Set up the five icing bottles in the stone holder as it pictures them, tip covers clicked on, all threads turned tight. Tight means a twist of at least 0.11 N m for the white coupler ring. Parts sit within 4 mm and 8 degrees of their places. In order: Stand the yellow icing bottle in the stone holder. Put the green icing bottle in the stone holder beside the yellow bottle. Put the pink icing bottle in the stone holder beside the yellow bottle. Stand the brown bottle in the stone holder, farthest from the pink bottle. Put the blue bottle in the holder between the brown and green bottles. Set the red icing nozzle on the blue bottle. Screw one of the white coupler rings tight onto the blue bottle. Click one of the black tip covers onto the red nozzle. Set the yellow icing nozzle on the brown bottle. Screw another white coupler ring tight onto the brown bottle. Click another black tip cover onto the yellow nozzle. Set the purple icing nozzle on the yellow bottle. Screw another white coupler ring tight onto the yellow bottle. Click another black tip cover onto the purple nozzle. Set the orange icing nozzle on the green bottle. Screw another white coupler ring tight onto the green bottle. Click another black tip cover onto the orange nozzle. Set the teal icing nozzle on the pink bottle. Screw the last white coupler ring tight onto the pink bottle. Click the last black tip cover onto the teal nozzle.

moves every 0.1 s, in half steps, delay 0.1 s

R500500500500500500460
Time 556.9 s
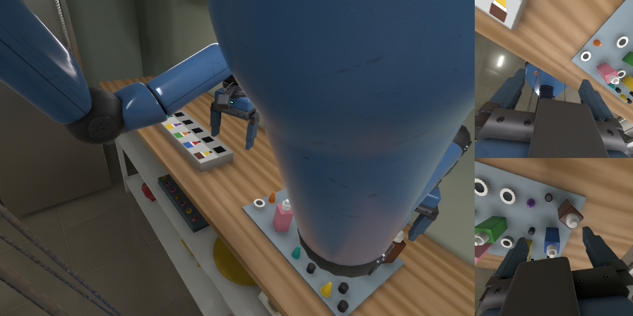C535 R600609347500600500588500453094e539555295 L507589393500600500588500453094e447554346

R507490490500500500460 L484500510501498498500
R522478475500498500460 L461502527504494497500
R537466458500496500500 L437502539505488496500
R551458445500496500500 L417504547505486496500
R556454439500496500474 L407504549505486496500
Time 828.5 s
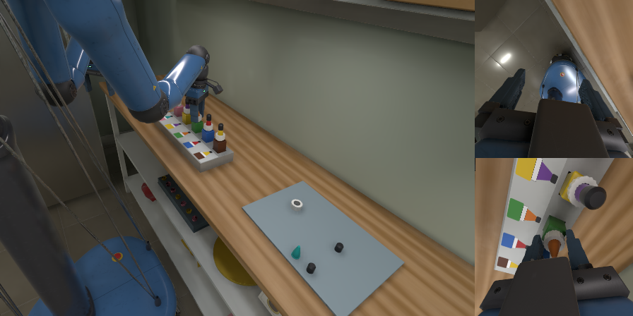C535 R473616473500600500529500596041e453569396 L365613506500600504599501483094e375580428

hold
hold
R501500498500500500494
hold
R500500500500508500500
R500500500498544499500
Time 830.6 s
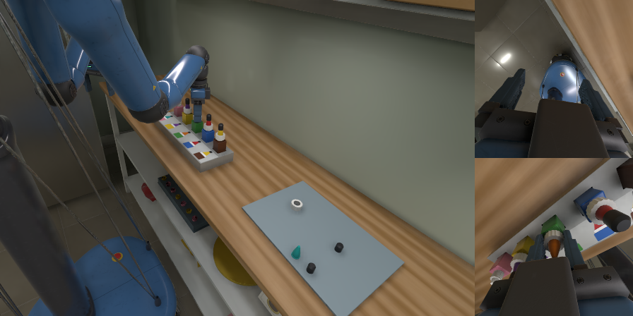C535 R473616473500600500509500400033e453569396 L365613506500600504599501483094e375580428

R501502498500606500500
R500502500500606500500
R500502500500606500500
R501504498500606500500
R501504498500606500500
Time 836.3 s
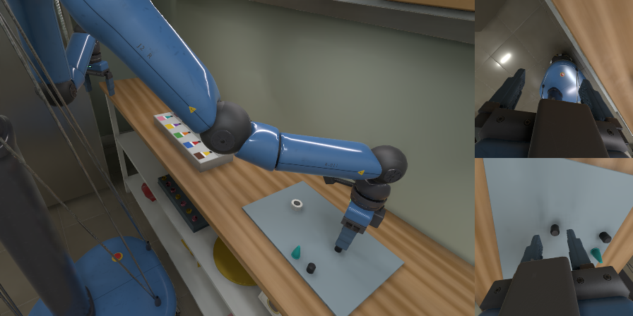C535 R582626349500600500444500417044e503557352 L365613506500600504599501483094e375580428

R500498500
hold
R500502500500500500490
R498514499
R496528498
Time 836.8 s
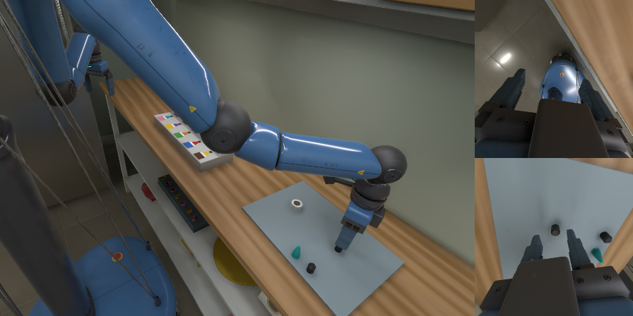C535 R582627350500600500444500417044e503557352 L365613506500600504599501483094e375580428

R497536496
R501536498
R500528500
R499518502
R500508500
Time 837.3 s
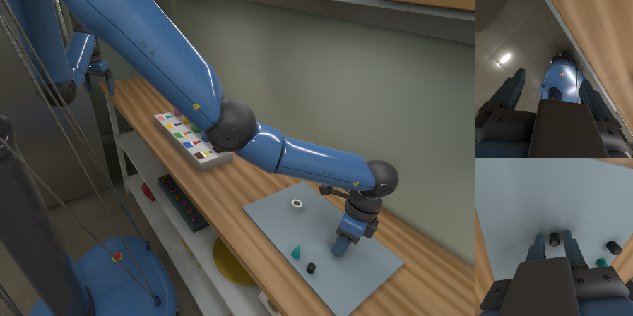C535 R582636349500600500444500417034e505555352 L365613506500600504599501483094e375580428

hold
hold
hold
R500500500500500500477
hold
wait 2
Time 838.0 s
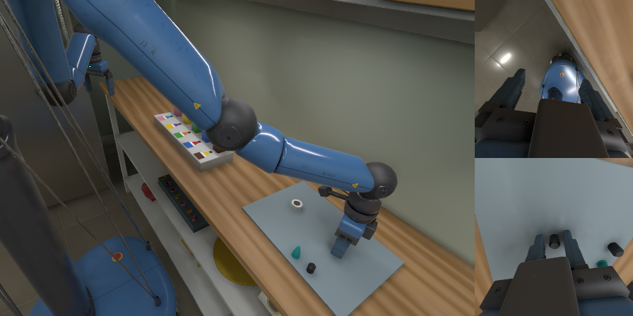C535 R582636349500600500444500417031e506555351 L365613506500600504599501483094e375580428

hold
hold
R495498504500498500500
R480490521500494500490
R463482542500490500500
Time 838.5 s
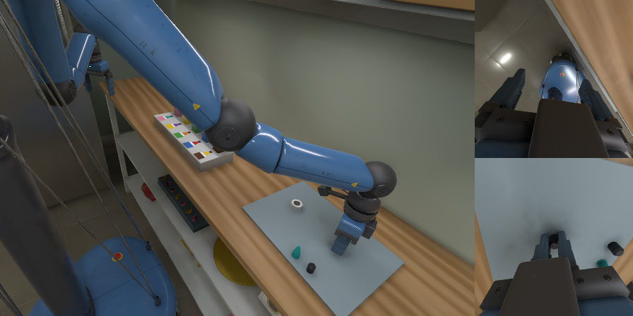C535 R581636350500600500445500416017e505555352 L365613506500600504599501483094e375580428

R446476560500486500500
R436470573500484500500
R431468577499482502500
R430468579499482502500
R431470577502482501500
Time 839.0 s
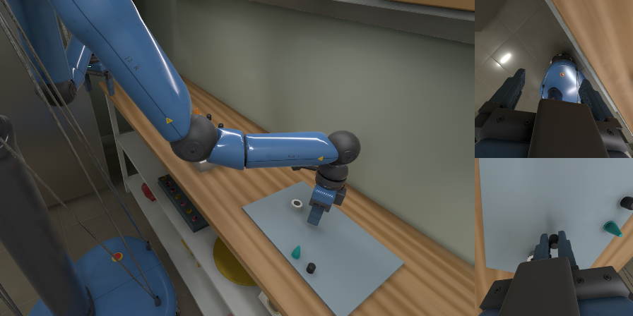C535 R566628368500600500458500409017e488568358 L365613506500600504599501483094e375580428

R431470577502482501500
R431468577499482502500
R431468577499482502500
R431468577502482501500
R433468578502482501500
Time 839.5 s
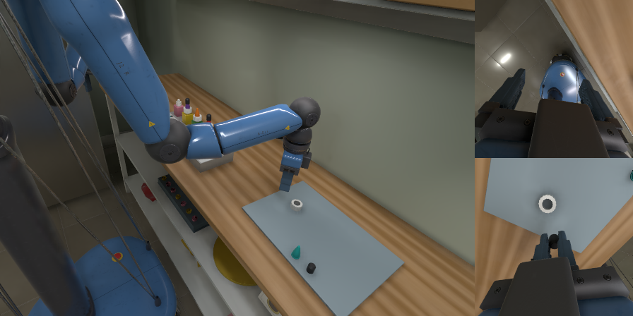C535 R547619389501600500474500403017e473574363 L365613506500600504599501483094e375580428

R433468578502480501500
R434468576500480500500
R434470576505482496500
R435468579506482492500
R435468579509482491500
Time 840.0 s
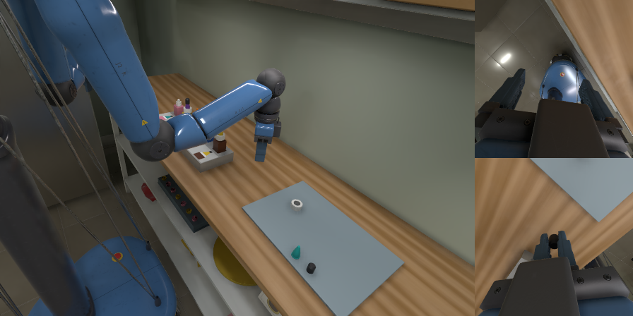C535 R528610410504600502491502400017e464577367 L365613506500600504599501483094e375580428

R435468579509482491500
R435468579510482494500
R434468581510482494500
R434472581509482496500
R434476581505482498500
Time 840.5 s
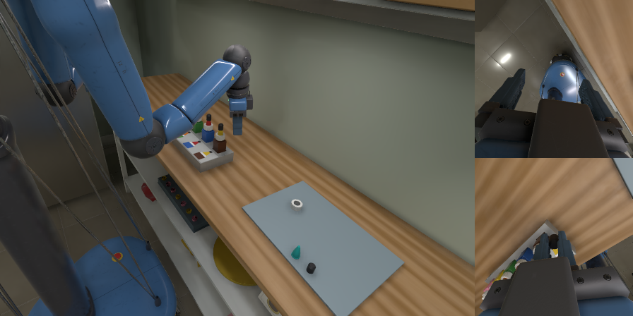C535 R510602432510599511509510401017e457578370 L365613506500600504599501483094e375580428

R432486580504482500500
R429494581501482503500
R429500581498482504500
R429502581497482505500
R428506578495482506500
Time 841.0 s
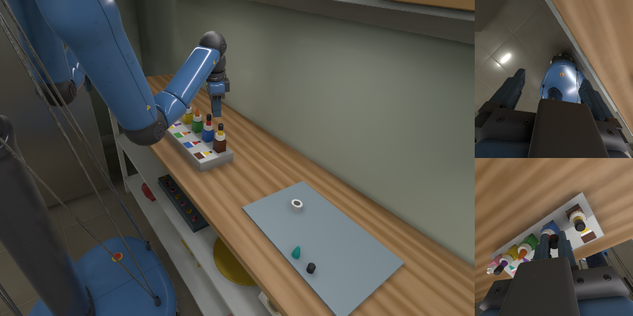C535 R490599454507599513526511404017e455576380 L365613506500600504599501483094e375580428

R430508574491482504500
R440510564489484503500
R452510549488488505500
R467506533491492504500
R482504518496496503500
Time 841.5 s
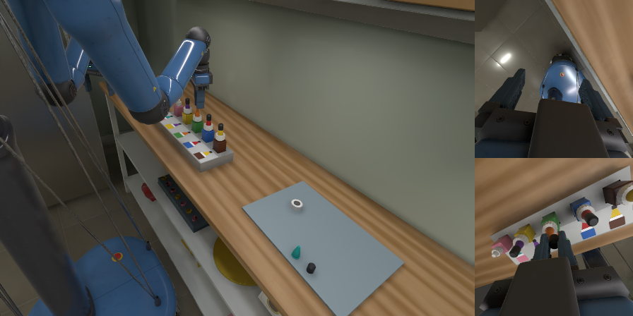C535 R474602472502600504539503408017e453570395 L365613506500600504599501483094e375580428

R493502505499498502500
hold
hold
hold
R502508501497500501500
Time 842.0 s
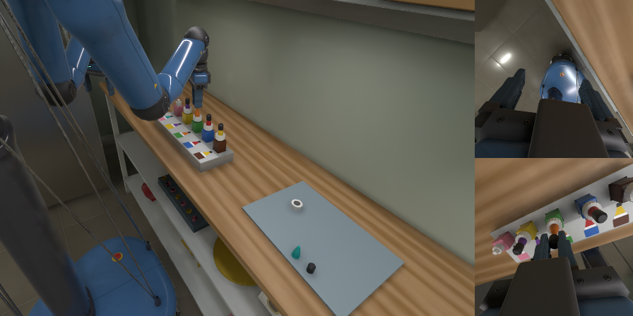C535 R472602473501600503540502409017e453568398 L365613505500600504599501483094e375580428

R502516501495500502500
R503518499
R501520498498500499500
R501524498
R500524500
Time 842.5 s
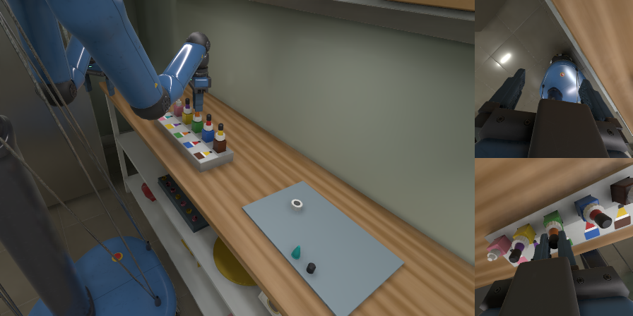C535 R473607473500600500540500409017e453568398 L365613506500600504599501483094e375580428

R500526500
R500536500
R500538500
hold
R501516498
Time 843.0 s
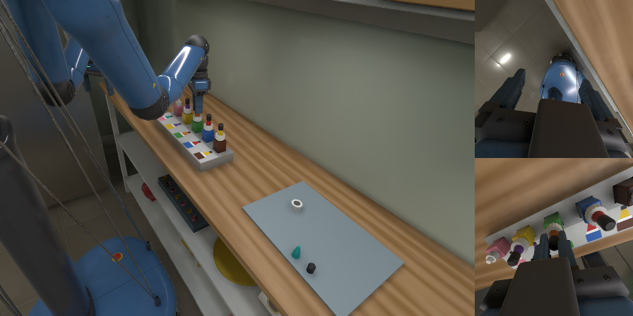C535 R473608473501600501540500408017e453568398 L365613505500600505599501483094e375580428

R499498497
R500484500
R500472500
R498476499
hold
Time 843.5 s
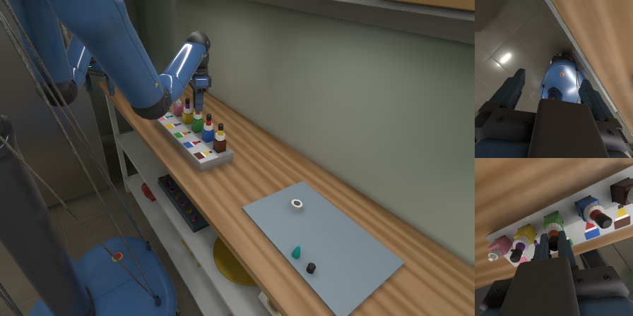C535 R473605473500600500540500409017e453568398 L365613506500600504599501483094e375580428

R499496497
hold
hold
R500512500
R500522500
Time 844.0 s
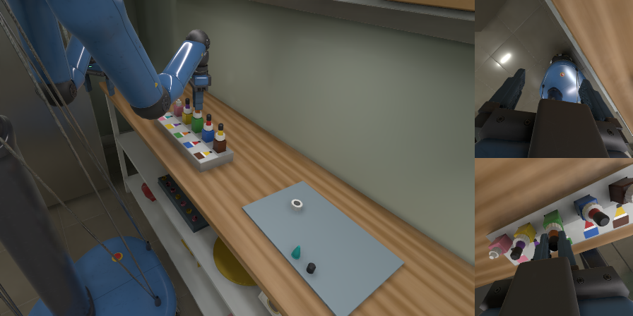C535 R473605473500600500540500409017e453568399 L365613506500600504599501483094e375580428

R498518499
R500510500
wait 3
R500502500500500500522
hold
hold
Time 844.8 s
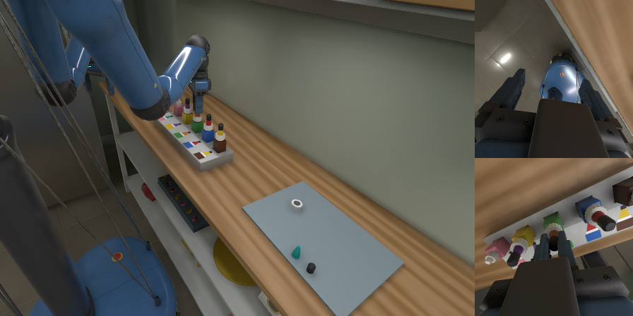C535 R473609473500600500540500409017e453568398 L365613506500600504599501483094e375580428

hold
hold
hold
R500482500503500499500
R500454500507500499500
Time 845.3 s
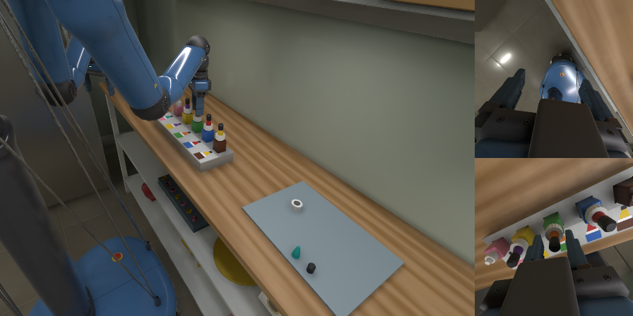C535 R473609473500600500540500409039e453568398 L365613506500600504599501483094e375580428

R506440492513498497500
R519442476520494492500
R534458452521490490500
R549482426516484490500
R557498410510480489500
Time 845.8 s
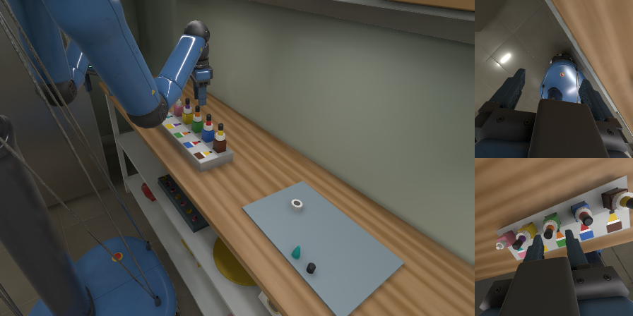C535 R477596468505599514544510411039e453572391 L365613506500600504599501483094e375580428

R559506407504480488500
R559508407499480488500
R559508407497480489500
R559510407494482490500
R558512404491482491500
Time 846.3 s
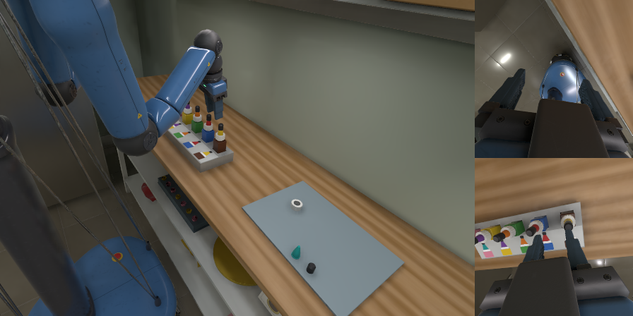C535 R493596443511597520562509422039e452578371 L365613506500600504599501483094e375580428

R558516404490480493500
R558520404487480495500
R558524404486482497500
R556526405486482497500
R555526407487480500500
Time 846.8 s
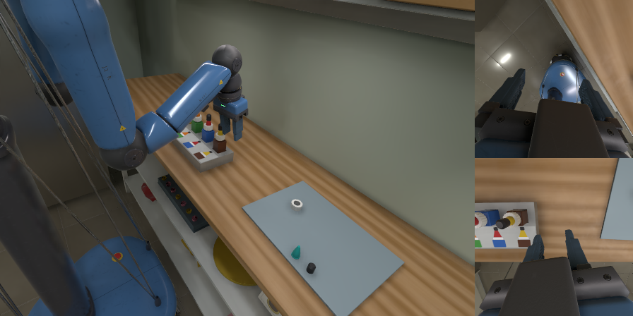C535 R509601417513598513575499434039e449580361 L365613506500600504599501483094e375580428

R556526405487480503500
R556528405487480504500
R556528405487480504500
R556526405490480506500
R556526405491480509500
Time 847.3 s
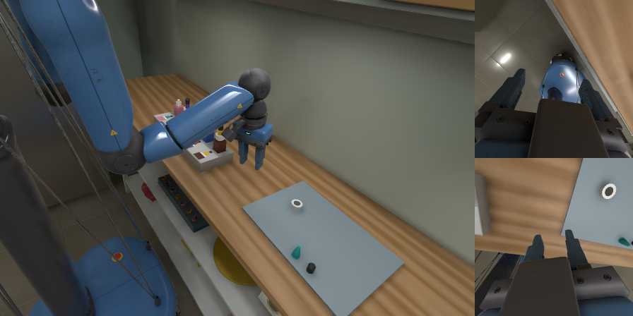C535 R524608391509599505586495450039e452580358 L365613506500600504599501483094e375580428

R555526407493480510500
R555526407494480508500
R555526407495480506500
R557526408498480504500
R558528409499480502500
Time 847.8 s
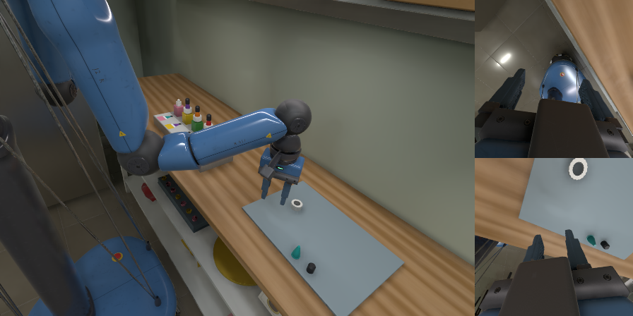C535 R539615365500600500595500468039e462578356 L365613506500600504599501483094e375580428

R556530409498478499500
R547534423498480499500
R535540446498486499500
R520534470498492499500
R506516488498496499500
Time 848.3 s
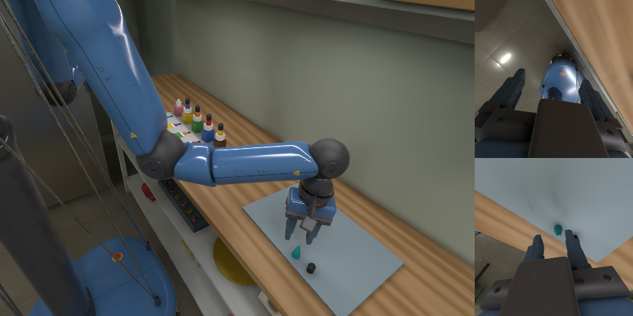C535 R552624344499600500599501485039e473575351 L365613505500600504599501483094e375580428

hold
hold
hold
R501514503
R501530503
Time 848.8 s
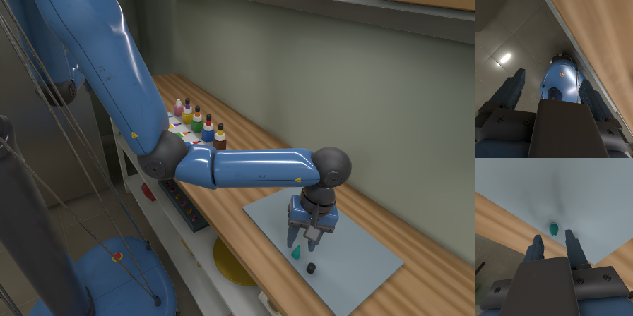C535 R553626343500600500599500487039e474575350 L365613506500600504599501483094e375580428

R500538500
R500538500
R500528500
R500516500
R500508500
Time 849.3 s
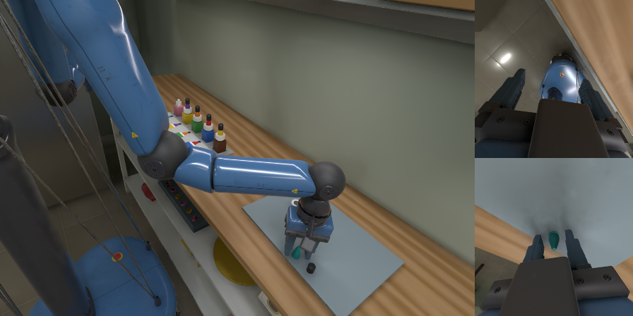C535 R553635343500600500599500487039e474575351 L365613506500600504599501483094e375580428

hold
hold
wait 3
R499500497
hold
hold
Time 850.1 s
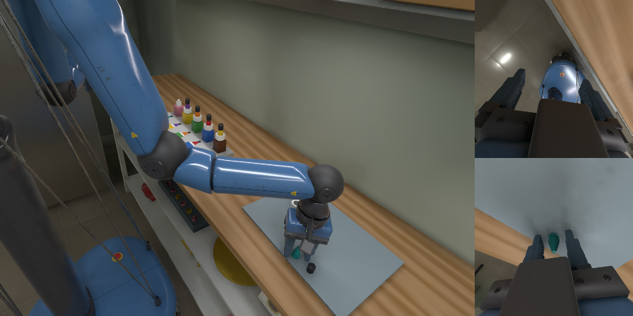C535 R553636343500600500599500487039e474575350 L365613506500600504599501483094e375580428

hold
R500498500500500500476
hold
hold
hold
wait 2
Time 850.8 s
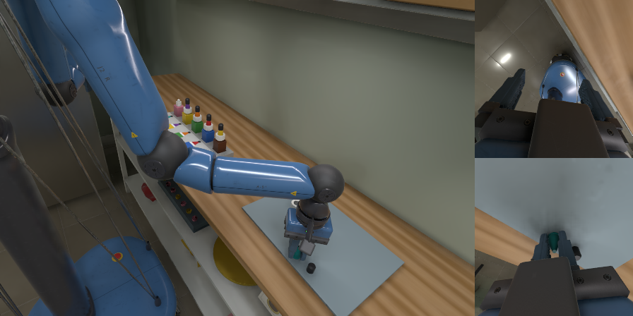C535 R553636343500600500599500487018e474575350 L365613506500600504599501483094e375580428

R492492512500498500496
R480480530500494500500
R466470552500492500500
R453464573500490500500
R444464582502488501500
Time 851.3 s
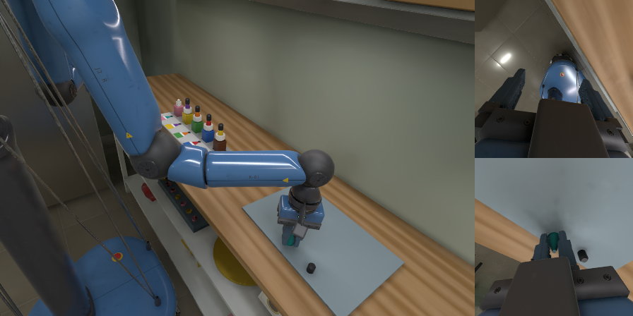C535 R548631351500600499600500491018e469576352 L365613505500600504599501483094e375580428

R443466583502486501500
R446468583502486501500
R446470583502488501500
R445468584502488501500
R447468585500486500500
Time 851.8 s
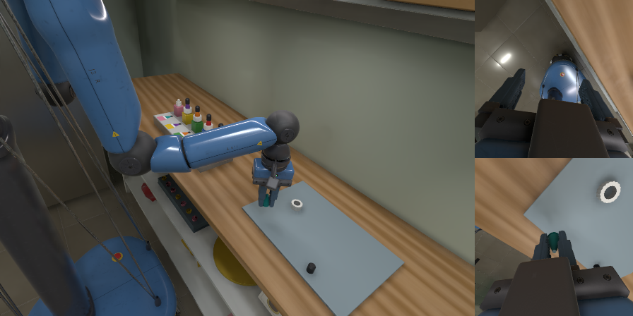C535 R533622374501600500600499504018e457579356 L365613506500600504599501483094e375580428

R447468585500486500500
R447466585503488499500
R447468585505488496500
R447468585506488492500
R449466586509486491500
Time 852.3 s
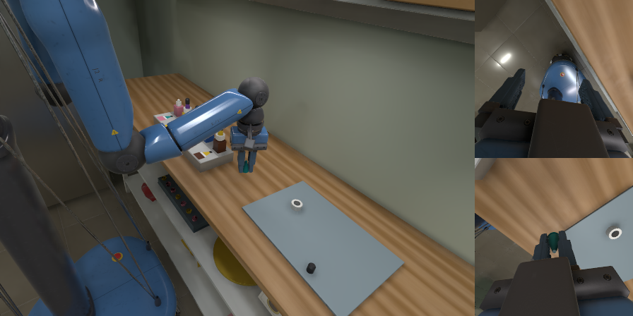C535 R518613397504600501599496516018e451580358 L365613506500600504599501483094e375580428

R448466588511486492500
R448468588510488494500
R448468588510488494500
R447468590512486495500
R447468590511486497500
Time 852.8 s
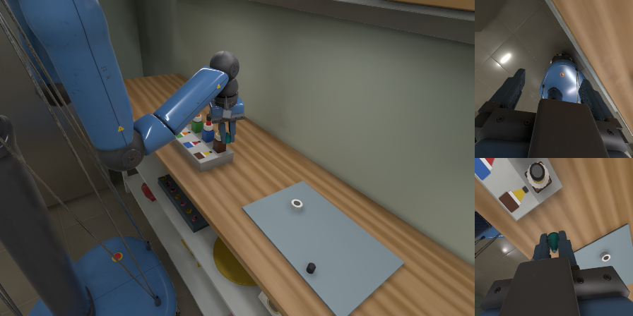C535 R503604421511599511595487527018e448580360 L365613506500600504599501483094e375580428

R447474590509488500500
R444484591505488503500
R444494591501486503500
R443498590500486504500
R443498590497486505500
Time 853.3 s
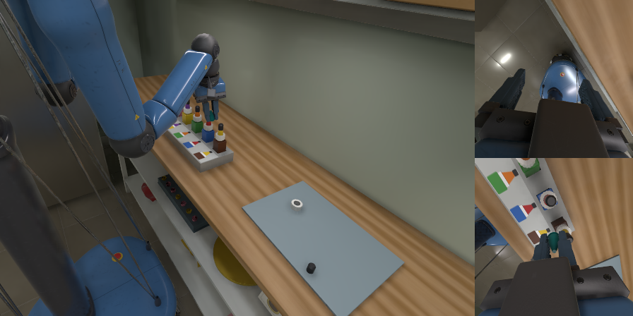C535 R487599445509598516591486539018e451578371 L365613506500600504599501483094e375580428

R441500589495486504500
R442500587494488503500
R442500587493488505500
R442498587490488506500
R443498585489488503500
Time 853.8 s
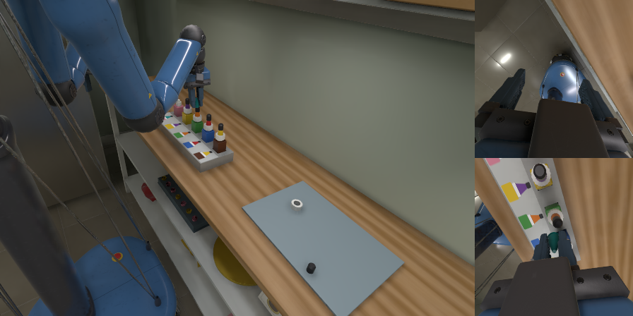C535 R471599469503599510586493550018e452573390 L365613506500600504599501483094e375580428

R443498585489486503500
R443500585489486503500
R445506584492488503500
R448514579496488500500
R455526569500488500500
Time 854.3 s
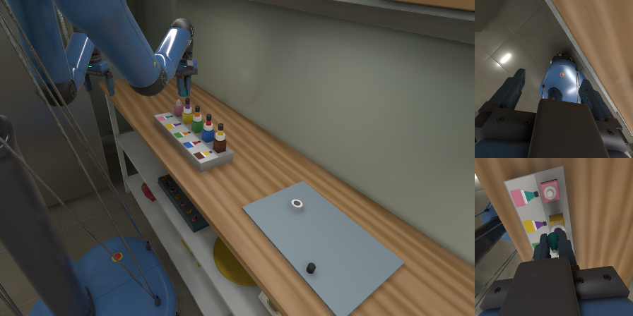C535 R455600493500600499579500561018e448558413 L365613506500600504599501483094e375580428

R465536554502490501500
R476536537502494501500
R489524521503496499500
R494512511
hold
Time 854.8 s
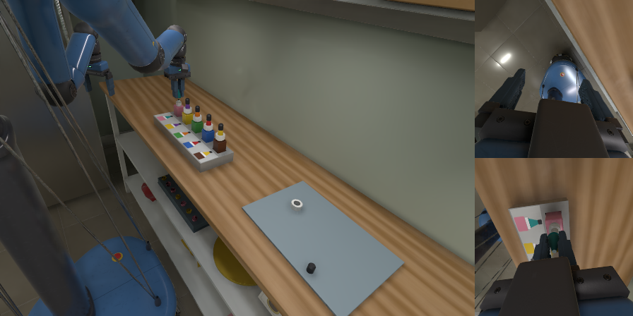C535 R448608504500600500575500566018e445547424 L365613506500600504599501483094e375580428

hold
hold
R503508499
R504516500
R504516500
R502516501
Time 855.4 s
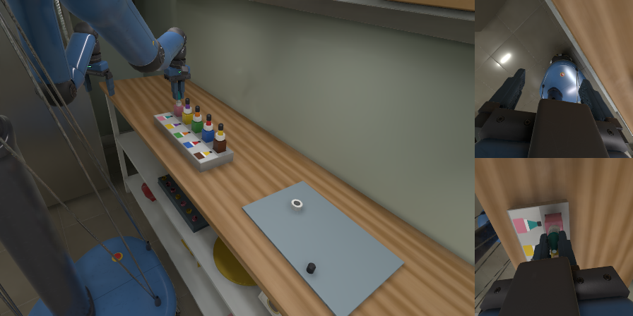C535 R448610504500600500575500566018e445547424 L365613506500600504599501483094e375580428

R500514500
R498508499
R498504499
hold
hold
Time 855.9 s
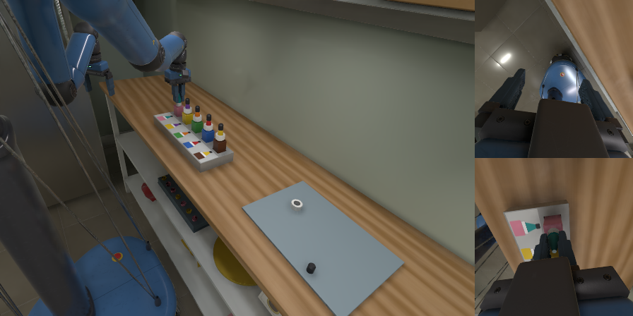C535 R448613504500600500575500566018e445546425 L365613506500600504599501483094e375580428

R500502500500500500532
hold
hold
hold
hold
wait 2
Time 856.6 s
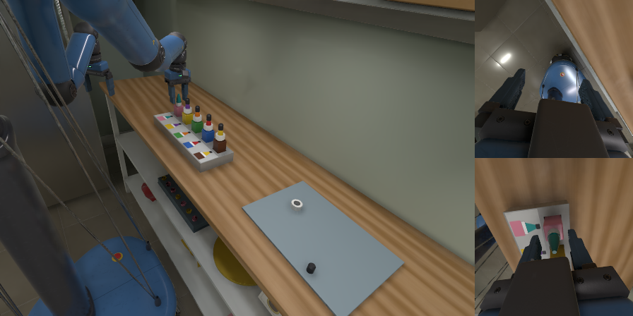C535 R448614504500600500575500566050e445546425 L365613506500600504599501483094e375580428

hold
R500484500
R500456500
R505438496500498500500
R511434488499496502500
R526450471499494502500
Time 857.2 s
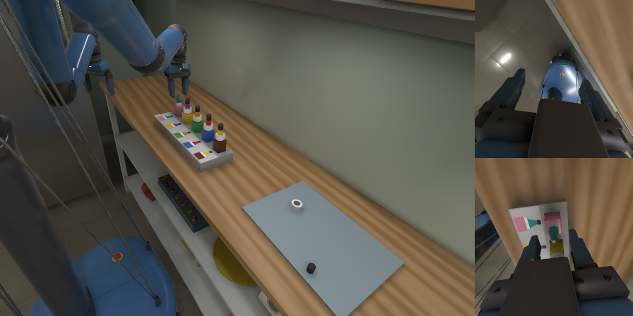C535 R448605504500600501575499567050e445547424 L365613506500600504599501483094e375580428

R547476448500490500500
R563496431498486499500
R571500424498486499500
R573500423503486499500
R573502425505486498500
